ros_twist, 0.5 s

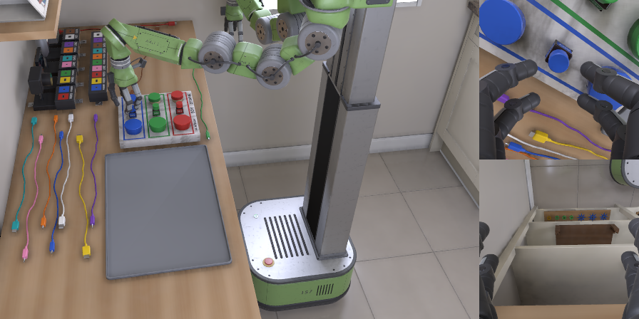R 188 -543 16, 0 0 -100, 0 100 0, 126, tips 18 -74 147, 18 74 147, -18 74 147, -18 -74 147. L 626 -31 85, -1 0 -100, -54 84 1, 39, tips 18 27 146, 18 -28 146, -18 -27 146, -18 27 147. Base. Camera 551 1483 1157, -15 -74 -66, -98 17 3

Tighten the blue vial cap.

right_twist: {linear: {x: 0.000, y: 0.000, z: 0.000}, angular: {x: 0.00, y: 0.00, z: 0.00}}
right_gripper: {position: 0.126}
right_thumb: {thumb_x: 0.000, thumb_y: 0.000, thumb_z: 0.000}
right_index: {index_x: 0.000, index_y: 0.000, index_z: 0.000}
right_middle: {middle_x: 0.000, middle_y: 0.000, middle_z: 0.000}
right_ring: {ring_x: 0.000, ring_y: 0.000, ring_z: 0.000}
left_twist: {linear: {x: 0.000, y: 0.001, z: -0.032}, angular: {x: 0.00, y: 0.00, z: 0.00}}
left_gripper: {position: 0.003}
left_thumb: {thumb_x: 0.000, thumb_y: -0.014, thumb_z: 0.000}
left_index: {index_x: 0.000, index_y: 0.015, index_z: 0.000}
left_middle: {middle_x: 0.000, middle_y: 0.012, middle_z: 0.000}
left_ring: {ring_x: 0.000, ring_y: -0.014, ring_z: 0.000}
cmd_vel: {linear: {x: 0.000, y: 0.000}, angular: {z: 0.000}}
